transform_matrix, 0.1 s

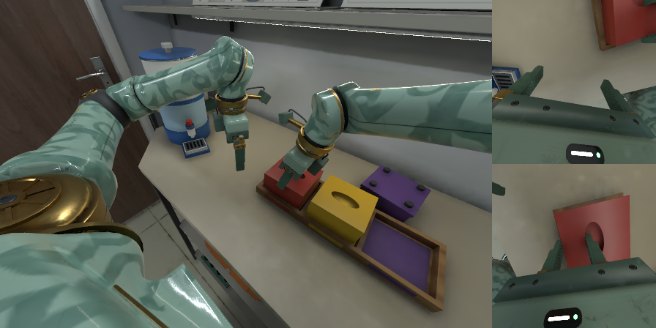R 471 180 79, -2 26 -97, 100 1 -2, 42. L 428 326 115, 0 0 -100, -54 -84 0, 110. Base. Head 42 43. Camera 174 56 413, 54 49 -68, 67 -74 0
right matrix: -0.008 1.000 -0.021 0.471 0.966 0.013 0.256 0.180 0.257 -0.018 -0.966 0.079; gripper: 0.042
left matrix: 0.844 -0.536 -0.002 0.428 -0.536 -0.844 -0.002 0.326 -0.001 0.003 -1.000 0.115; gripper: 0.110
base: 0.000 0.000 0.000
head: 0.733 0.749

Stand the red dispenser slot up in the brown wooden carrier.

right matrix: -0.007 1.000 -0.022 0.470 0.967 0.013 0.255 0.179 0.255 -0.020 -0.967 0.078; gripper: 0.060
left matrix: 0.844 -0.536 -0.002 0.428 -0.536 -0.844 -0.003 0.326 -0.001 0.003 -1.000 0.115
head: 0.732 0.749
